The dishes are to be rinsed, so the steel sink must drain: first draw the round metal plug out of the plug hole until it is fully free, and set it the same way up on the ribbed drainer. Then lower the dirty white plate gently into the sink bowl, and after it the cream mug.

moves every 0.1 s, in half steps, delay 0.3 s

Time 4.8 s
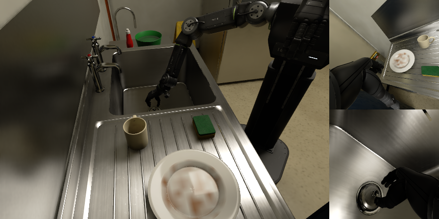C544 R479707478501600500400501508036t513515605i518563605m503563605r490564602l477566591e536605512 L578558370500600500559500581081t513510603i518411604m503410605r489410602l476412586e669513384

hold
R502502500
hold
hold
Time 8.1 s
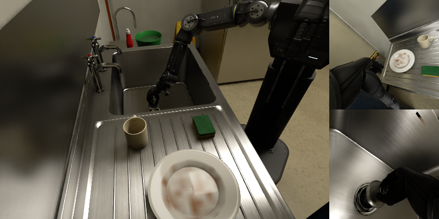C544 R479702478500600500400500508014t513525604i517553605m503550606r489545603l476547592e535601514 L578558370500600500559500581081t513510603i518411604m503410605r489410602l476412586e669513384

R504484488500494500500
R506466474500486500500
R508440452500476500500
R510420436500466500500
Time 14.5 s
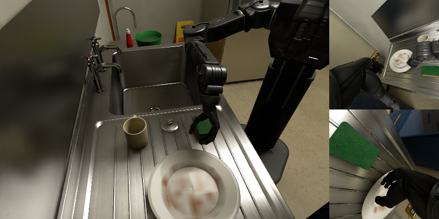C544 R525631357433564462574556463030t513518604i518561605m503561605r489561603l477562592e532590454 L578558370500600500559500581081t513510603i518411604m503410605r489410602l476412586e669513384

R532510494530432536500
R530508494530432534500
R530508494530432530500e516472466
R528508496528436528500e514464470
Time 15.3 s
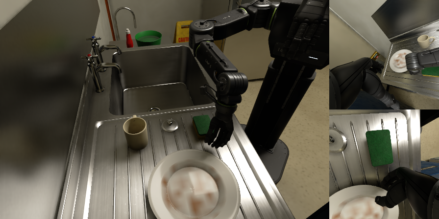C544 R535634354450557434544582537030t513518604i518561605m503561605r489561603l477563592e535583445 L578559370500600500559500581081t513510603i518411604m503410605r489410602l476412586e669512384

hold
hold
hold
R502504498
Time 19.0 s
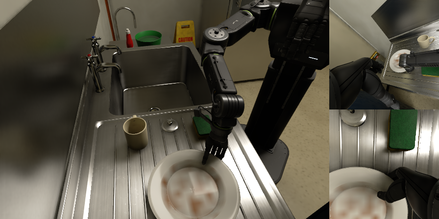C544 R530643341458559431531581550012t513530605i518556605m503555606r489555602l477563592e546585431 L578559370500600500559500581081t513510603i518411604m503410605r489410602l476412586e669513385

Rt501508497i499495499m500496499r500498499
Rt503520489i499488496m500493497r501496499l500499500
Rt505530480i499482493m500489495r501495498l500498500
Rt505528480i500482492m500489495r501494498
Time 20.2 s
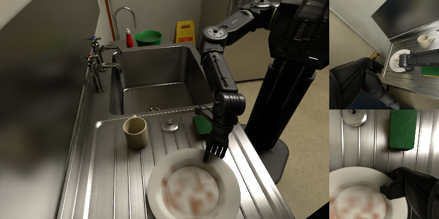C544 R530642341457557430530582548000t514542601i520552604m504552605r490553602l477559592e545584432 L578559370500600500559500581081t513510603i518411604m503410605r489410602l476412586e669513385

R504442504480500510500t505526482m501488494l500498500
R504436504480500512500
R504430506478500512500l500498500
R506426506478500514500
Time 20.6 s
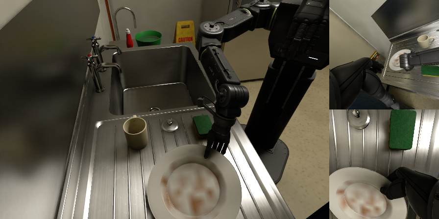C544 R530634341454547425525588539000t512542601i514552604m503552605r490552601l477557592e541581436 L578559370500600500559500581081t513510603i518411604m503410605r489410602l476412586e669513385

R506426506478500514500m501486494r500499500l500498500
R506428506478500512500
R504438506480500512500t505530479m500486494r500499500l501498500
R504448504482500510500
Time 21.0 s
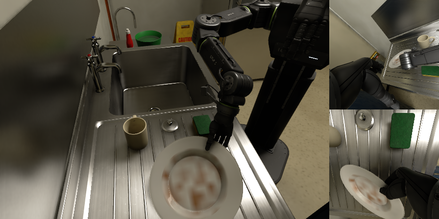C544 R530624341451536421519593531000t513541602i513551604m503553605r490549601l477555592e538576440 L578559370500600500559500581081t513510603i518411604m503410605r489410602l476412586e669512384

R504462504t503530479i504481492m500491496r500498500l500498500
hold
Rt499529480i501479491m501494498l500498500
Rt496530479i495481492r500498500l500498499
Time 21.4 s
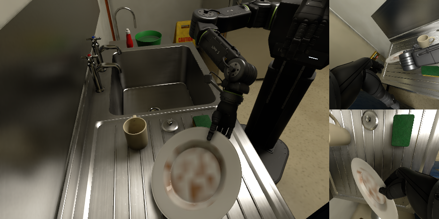C544 R530613342449523417513597520000t515540603i513552604m503550604r490548601l477553592e536572444 L578559370500600500559500581081t513510603i518411604m503410605r489410602l476412586e669512384

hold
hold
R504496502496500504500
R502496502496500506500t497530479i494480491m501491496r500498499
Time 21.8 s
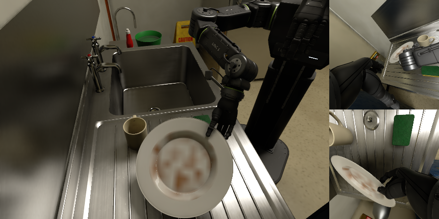C544 R530610342449521417512598518000t519539603i525552605m503550604r490547601l477550592e536572444 L578559370500600500559500581081t513510603i518411604m503410605r489410602l476412586e669512384

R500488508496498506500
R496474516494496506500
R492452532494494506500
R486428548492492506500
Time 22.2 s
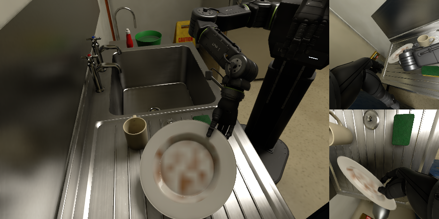C544 R531610342449521417512598517000t518540603i523552605m503550605r490546601l477549591e536572444 L578559370500600500559500581081t513510603i518411604m503410605r489410602l476412586e669512385

R482408562490488508500t496530479i493480491e474460570
R478394572490486508500e472460588
R476386578490484508500
R474382580490484506500t500528480i504480492
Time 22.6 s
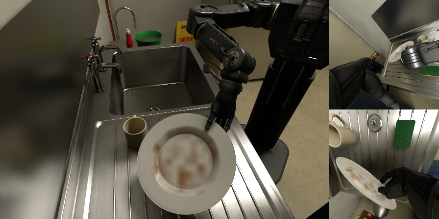C544 R530606345451519415510598516000t518539603i524552605m503550604r490546601l477549591e533569450 L578559369500600500559500581081t513510603i518411604m503410605r489410602l476412586e669512385

R472384582488486506500
R472390582488486506500t497527482i504477491m501495498
R476412588490490506500t495525483i504475489m501498499
R480444594490494506500t499522483i504477491m501498499
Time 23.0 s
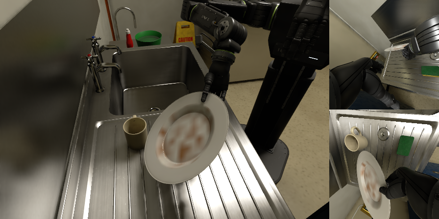C544 R525587358458514410506599512000t515541602i513554604m503548604r490544600l477549591e529563465 L578559370500600500559500581081t513510603i518411604m503410605r489410602l476412586e669513384

R484482600492498506500t496514489
R486522606494504506500
R488552612496508504500
R490568616496510504500t494510492
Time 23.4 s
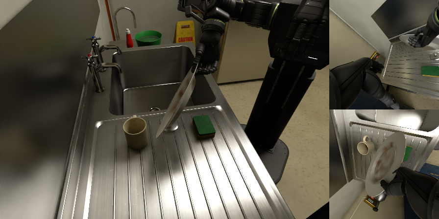C544 R521572372464508407504600507000t523556594i513555605m504543601r490544600l477549591e527561481 L578559370500600500559500581081t513510603i518411604m503410605r489410602l476412586e669513384

R490574618496510504500
R492578618496510502500
R492578618498510502500
R492578618498512502500
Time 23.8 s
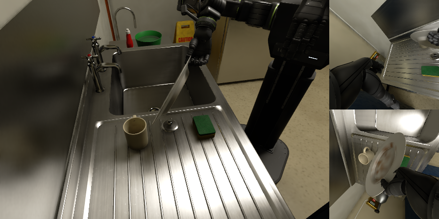C544 R518578390461504408502600504000t524557593i513553604m504541600r490544600l477549591e528568499 L578559370500600500559500581081t513510603i518411604m503410605r489410602l476412586e669513384

R492578616498512504500
R490580616498512504500e580538612
R490578616498510502500e588536606
R490578616496510502500
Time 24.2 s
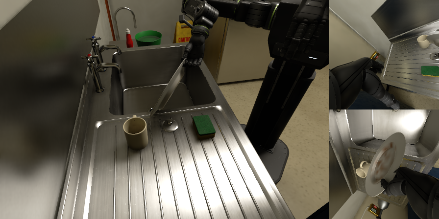C544 R516591410455502411501600501000t525557593i513551604m504540600r490544600l477549591e535576520 L578559370500600500559500581081t513510603i518411604m503410605r489410602l476412586e669513384

R492578616496512502500
R492576618498512502500
R492574618498512504500t493508494i504482493m500501501e606506570
R492576618498510504500e602500558
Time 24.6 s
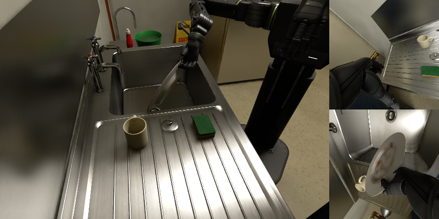C544 R513605429450499414500600499000t525558592i513552604m504540600r490544600l477549591e549582538 L578559370500600500559500581081t513510603i518411604m503410605r489410602l476412586e669513384

R490576616498512504500e586480544
R490576616498512504500e570462532
R490576614498510504500
R492576610
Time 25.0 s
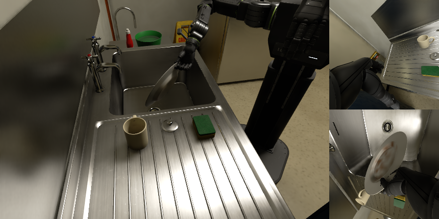C544 R511618449444497417499600497000t528558592i518551604m504541601r490544600l477549591e567584551 L578559370500600500559500581081t513510603i518411604m503410605r489410602l476412586e669513384

R494574596502500502500
R496572574506490500500
R496572550510480496500
R496570528514470494500
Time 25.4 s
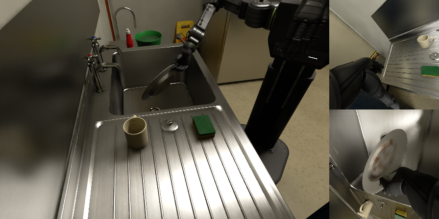C544 R509632468439495421498600495000t530558592i519551604m504541601r490544600l477549591e577578556 L578559370500600500559500581081t513510603i518411604m503410605r489410602l476412586e669513384

R498570512518462494500
R500568502518458494500
R502568498520456494500
R502568498520456496500
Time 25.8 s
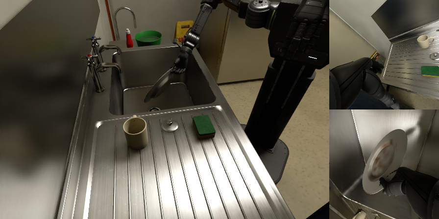C544 R508645478447500415500600499000t530558592i519551604m504541601r490544600l477549591e571571553 L578559370500600500559500581081t513510603i518411604m503410605r489410602l476412586e669513384

R502570498522456496500
R500570498522458498500
R500570496522458500500
R500570496520458500500t489511493i498483493m500499500
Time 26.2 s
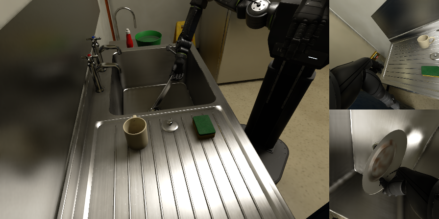C544 R508657477470511405504599510000t530557592i519551604m504541601r490544600l477549591e555567542 L578559370500600500559500581081t513510603i518411604m503410605r489410602l476412586e669513384

R500570496520462500500
R500564498518468500500
R502558498514476500500t486513491
R502550498510486500500
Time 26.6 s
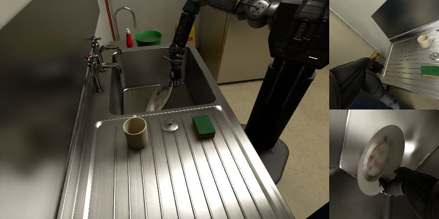C544 R509669477494523403500597523000t531556593i520550604m504541601r490544600l477549591e545572534 L578559370500600500559500581081t513510603i518411604m503410605r489410602l476412586e669513384

R504544500508492500500
R502540500
R502538502506498500500
R502540504508500500500
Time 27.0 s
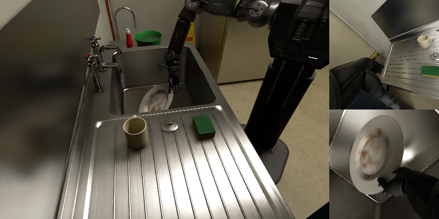C544 R509680476509531405496595531000t533554594i522551605m504540601r490544600l477549591e540579528 L578559370500600500559500581081t513510603i518411604m503410605r489410602l476412586e669513384

R502542506510500500500
R502544510512500500500t486516489
R502544512516500500500
R502546514518502500500
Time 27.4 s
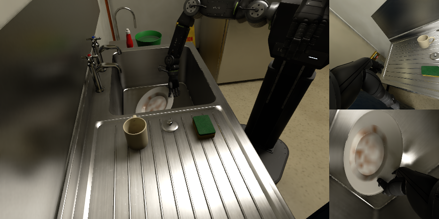C544 R509687477511534407495594533000t533553595i522551605m504540601r490544600l477549591e539584526 L578559370500600500559500581081t513510603i518411604m503410605r489410602l476412586e669513384

R500546516518502502500
R500546516518502502500
R500546518518500502500t486519487
R500548516518500500500
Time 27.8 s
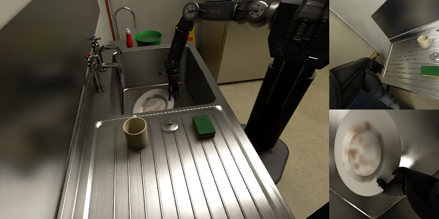C544 R509695478511540409494591540000t533551595i522551605m504540601r490544600l477549591e538589523 L578559370500600500559500581081t513510603i518411604m503410605r489410602l476412586e669513384

R500546514518502500500
R500544512518502500500t487522485i494482492
R502538510518502500500
R502534506516500500500
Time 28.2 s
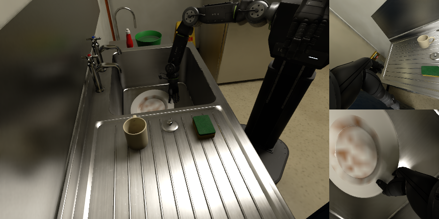C544 R508703481510548413493588548000t533549597i523551605m504541601r490544600l477549591e537594521 L578559370500600500559500581081t513510603i518411604m503410605r489410602l476412586e669513384

R502528504t488525482i496482492
R502522502510500498500
R502516502
R502512500508500498500t491528480i496483493
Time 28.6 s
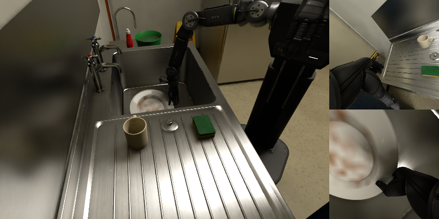C544 R508709482508554416492584554000t532547598i521552605m503544603r490544600l477549591e537598518 L578558370500600500559500581081t513510603i518411604m503410605r489410602l476412586e669513384

R502510500
Rt493529478
hold
hold
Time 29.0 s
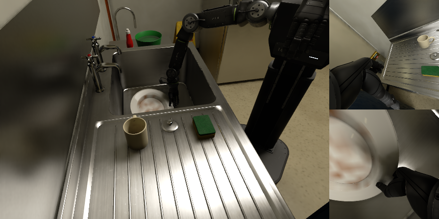C544 R508711483508556417492583555000t529545600i520552605m503545603r490544600l477549591e537599517 L578559370500600500559500581081t513510603i518411604m503410605r489410602l476412586e668513384

R502508500504500496500
R502508498502500496500t494529477i499484494m501496498
R502508498498500496500
R502508498494500496500
R502508496490500496500t495530476
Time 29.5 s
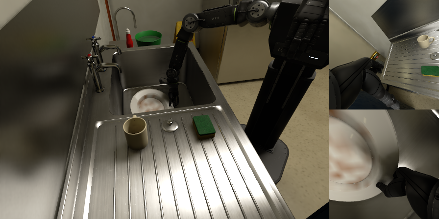C544 R508711483508556417492583555000t528545600i518552605m503545603r490544600l477549591e537599517 L578558370500600500559500581081t513510603i518411604m503410605r489410602l476412586e668513384

R500506496488498496500
R500504496488498496500
R500504496488498496500
R502504496488500494500
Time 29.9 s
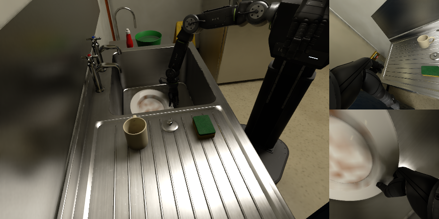C544 R508711483508552415493585552000t528545599i518552605m503545604r490544600l477549591e537601518 L578558370500600500559500581081t513510603i518411604m503410605r489410602l476412586e668513384

R502504494486500494500
R502504494486498496500
R502504494486498496500t495529475i500485494m500498499
R502502494488498498500
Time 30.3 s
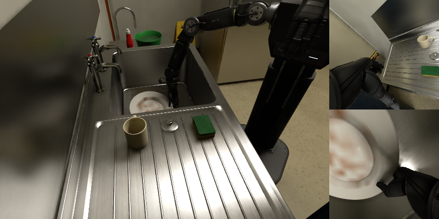C544 R507711482509543410494590542000t529546599i517552605m503544603r490544600l477549591e539604518 L578558370500600500559500581081t513510603i518411604m503410605r489410602l476412586e668513384

R502502494490498496500
R504502494492498498500
R504502494494498498500
R504500496498498498500m501500500
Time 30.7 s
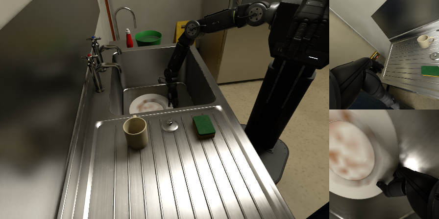C544 R507711482510533406495594533000t529547598i518552605m503543603r490544600l477549591e541609518 L578558370500600500559500581081t513510603i518411604m503410605r489410602l476412586e668513384

R504500496
hold
hold
R506500490
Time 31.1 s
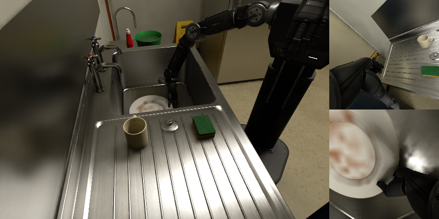C544 R507711481510527404496596527000t529547598i518552605m503543603r490544600l477549591e542611517 L578559370500600500559500581081t513510603i518411604m503410605r489410602l476412586e669513384

R508500484
R512500474
R516500466504496498500
R520498458
R522498452504494498500
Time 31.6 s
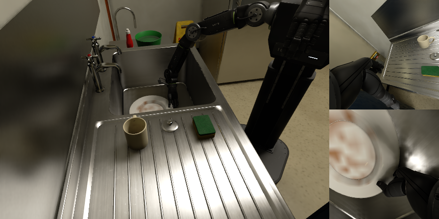C544 R507711480510527404496596527000t530547598i519552605m504543603r490544600l477549591e542611517 L578558370500600500559500581081t513510603i518411604m503410605r489410602l476412586e669513384

R524498450
R524500450
R524500450504494500500t494528476i498486495
R524500450
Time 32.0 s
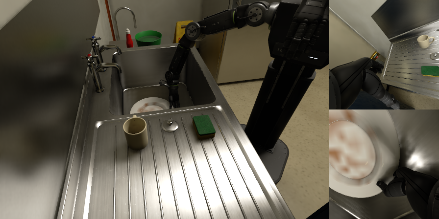C544 R509711475510527404496596527000t530548598i519552605m504543603r490544600l477549591e541610517 L578559370500600500559500581081t513510603i518411604m503410605r489410602l476412586e669513384

R524500450504494498500
R524500450
R524500452504494498500
R524500454
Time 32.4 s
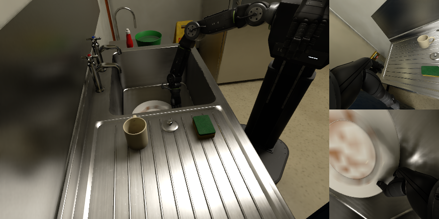C544 R512711467511527404495596527000t530548598i517552605m504544603r490544600l477549591e540610516 L578558370500600500559500581081t513510603i518411604m503410605r489410602l476412586e669513384

R520500462
R516500470
hold
hold
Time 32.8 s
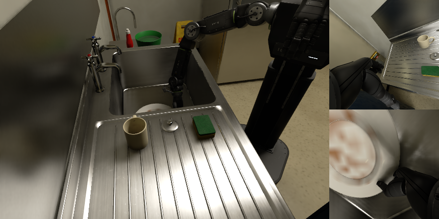C544 R515711460512527405495596527000t530548598i517552605m504544603r490544600l477549591e540610515 L578558370500600500559500581081t513510603i518411604m503410605r489410602l476412586e669513384

hold
hold
R506500498506496496500t497523483i500490497
R506500500t498508495i500496499
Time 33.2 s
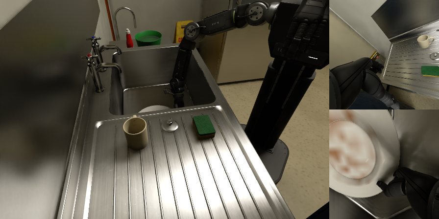C544 R516711456512527405495596527000t530548598i517552605m504544603r490544600l477549591e539610514 L578558370500600500559500581081t513510603i518411604m503410605r489410602l476412586e669513384

Rt499500500i500501500m500501500r500501500
Rt499499500i500502500m500502500r500502500l500502500
R504498500i500503500m500503500r500503500l500503500
R504498502t498500500i500502500m500504501r500503500l500503500
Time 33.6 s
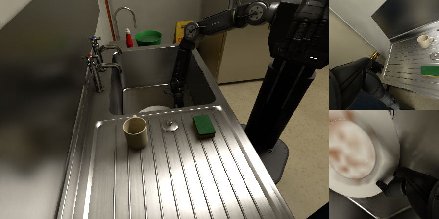C544 R517711456513528405495596528000t531547598i517552605m504543603r490544600l477549591e539610514 L578559370500600500559500581081t513510603i518411604m503410605r489410602l476412586e669513384

R502498508t495493502i500505500m500508501r500506501l500506500
R502496518504498500500t490480505i500508500m500513502r500509502l500508501
R502496530t483477505i500509500m499516503r500509502l500506501
R502498542506498502500t487485503m499517503
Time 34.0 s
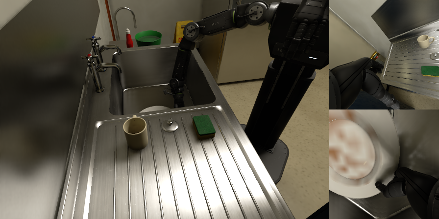C544 R517712456514529405496596529000t531543599i517556605m504546603r490547600l477553591e539610513 L578559370500600500559500581081t513510603i518411604m503410605r489410602l476412586e669513384

R500498550508500502500t492494501i501503500m499516502
R500496556510500502500t497499500i501497500m499515501r499502500
R500488554512500502500t498499500i500495500
R500474550512498502500i500494500m499511501r500501500
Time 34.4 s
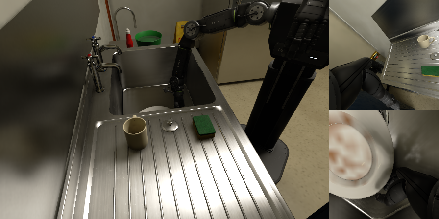C544 R517711461514531406496595531025t515522604i517566605m504554604r490557602l477559592e539608515 L578558370500600500559500581081t513510603i518411604m503410605r489410602l476412586e669513384

R498454536516498504500i500495500
R494432520518496506500i500496500m500497500
R488414498514490510500i500498500m501491500
R478404476506484512500m501490499
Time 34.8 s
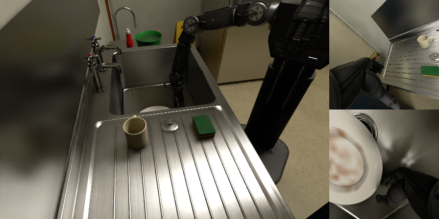C544 R517709469514538409495592538030t513521604i518560605m503568606r489558602l477559592e538603518 L578559370500600500559500581081t513510603i518411604m503410605r489410602l476412586e668513384

R464398456494478516500
R456396440486472520500
R450394432480468522500m500499500
R448392426476466524500
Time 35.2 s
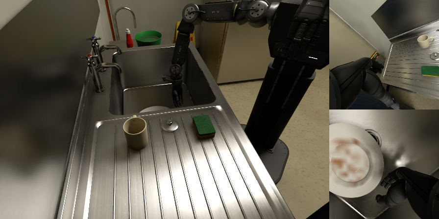C544 R515697470516546413489589544025t513521604i518558605m503560606r490558602l477559592e537590522 L578559370500600500559500581081t513510603i518411604m503410605r489410602l476412586e669513384

R446392424474466524500
R448392422474466526500
R448390422474468526500
R448390422476468528500
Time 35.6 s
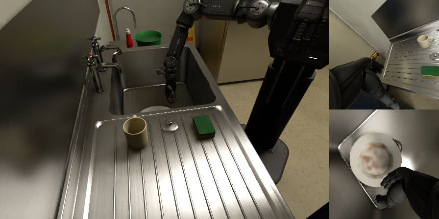C544 R506678458527539412469590531024t513521604i518558605m503558605r490558602l477559592e538584524 L578559370500600500559500581081t513510603i518411604m503410605r489410602l476412586e669513384

R448392420478468530500
R450396418480470534500
R454402408486470540500
R458406402492472544500
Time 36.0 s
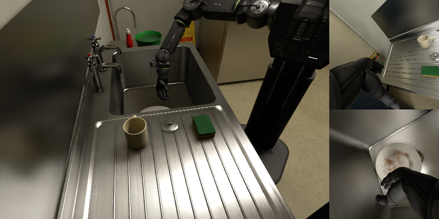C544 R497660445539532414452587511024t513521604i518558605m503558605r490558602l477559592e537582524 L578559370500600500559500581081t513510603i518411604m503410605r489410602l476412586e669513384

R462412392500472550500
R466416386506474554500
R468420382510474556500
R468420380512474558500e470508414
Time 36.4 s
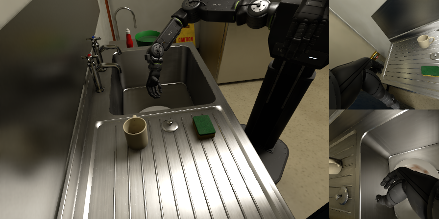C544 R490646432546535418436576496024t513521604i518558605m503558605r490558602l477559592e535584519 L578559370500600500559500581081t513510603i518411604m503410605r489410602l476412586e669513384

R470420380514474558500e472500406
R470420380516476558500e474492396
R472426378518476556500
R474430378522478556500
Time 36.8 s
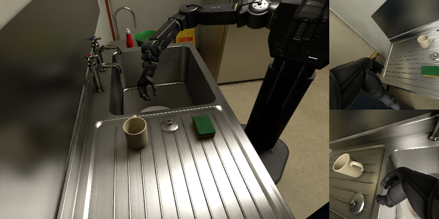C544 R483632411544555429415550486024t513521604i518558605m503558605r490558602l477559592e530587508 L578559370500600500559500581081t513510603i518411604m503410605r489410602l476412586e669513384

R478444376526484552500
R484456376530492550500
R488470378534498546500
R492480386534502542500
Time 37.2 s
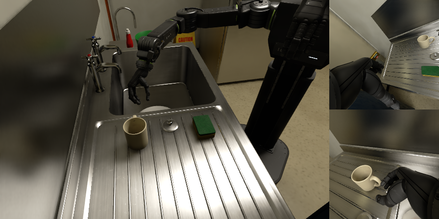C544 R478622394535572440406527478024t513521604i518558605m503558605r490558602l477559592e526585490 L578559370500600500559500581081t513510603i518411604m503410605r489410602l476412586e669513384

R494486406528504536500
R498490430522504528500
R500496460
hold
